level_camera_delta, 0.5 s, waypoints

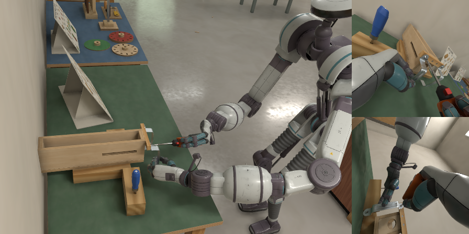R 146 919 1056, -92 13 -37, 26 -52 -82, 36, tips 27 31 154, 30 88 155, 6 86 154. L 49 998 1011, -25 35 90, 95 -10 30, 2, tips 21 -41 153, 30 -62 154, 6 -65 153. Base. Camera 1888, 8 60 80, 99 -13 0

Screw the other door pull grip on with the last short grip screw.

R492499499500500499485t502526492i500482496m501494498 L499500500500500500498t505476492i499514494m501507496 B500500500
